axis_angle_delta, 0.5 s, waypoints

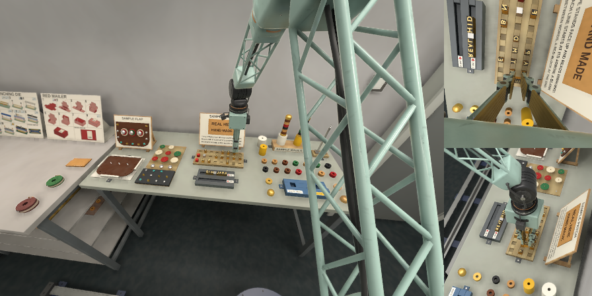R 749 216 85, 1 0 -100, 100 0 1, 16. Camera 64 218 660, 76 8 -65, 11 -99 0

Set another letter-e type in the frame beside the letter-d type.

position: -12.2 13.1 0.1; rotation: -0.39 0.90 0.21 0.3; gripper: 1.4
